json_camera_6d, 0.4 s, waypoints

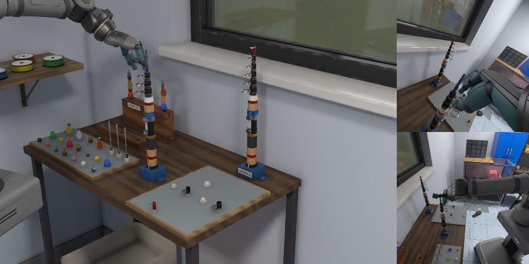R -160 -177 1519, 28 77 57, 85 8 -53, 9, tips 13 24 105, 12 55 106, 6 36 62. Base. Camera 748, -2 -92 -38
{"arm": {"position": [-0.160, -0.177, 1.519], "rotation": [0.454, -0.631, 0.629, 0.846, 0.084, -0.526], "gripper": 0.009, "thumb": [0.013, 0.024, 0.105], "index": [0.012, 0.055, 0.106], "middle": [0.006, 0.036, 0.062]}, "base": [0.000, 0.000, 0.000]}

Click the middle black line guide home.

{"arm": {"position": [-0.160, -0.174, 1.529], "rotation": [0.485, -0.496, 0.720, 0.837, 0.023, -0.547], "gripper": 0.010, "thumb": [0.013, 0.024, 0.105], "index": [0.012, 0.055, 0.106], "middle": [0.006, 0.036, 0.063]}, "base": [0.000, 0.000, 0.000]}
